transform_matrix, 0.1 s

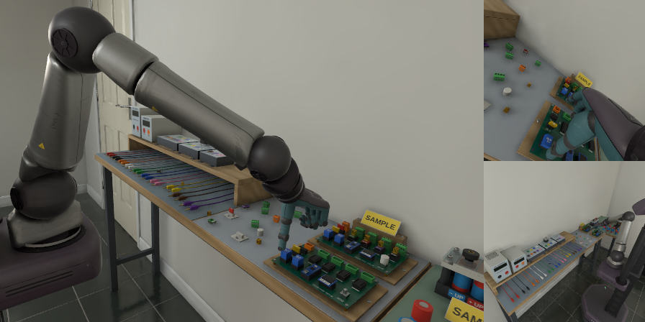R 471 -374 69, 13 0 -99, 99 0 13, 70, tips 15 -12 123, 15 102 125, 6 44 74, -10 40 66, -21 39 60. Base. Camera -24 -720 375, 65 72 -24, 75 -66 6
matrix: -0.001 0.992 0.125 0.471 1.000 0.000 0.004 -0.374 0.004 0.125 -0.992 0.069; gripper: 0.070; thumb: 0.015 -0.012 0.123; index: 0.015 0.102 0.125; middle: 0.006 0.044 0.074; ring: -0.010 0.040 0.066; little: -0.021 0.039 0.060
base: 0.000 0.000 0.000

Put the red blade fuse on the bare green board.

matrix: -0.001 0.992 0.125 0.472 1.000 0.000 0.004 -0.363 0.004 0.125 -0.992 0.075; gripper: 0.064; thumb: 0.015 -0.007 0.124; index: 0.015 0.098 0.125
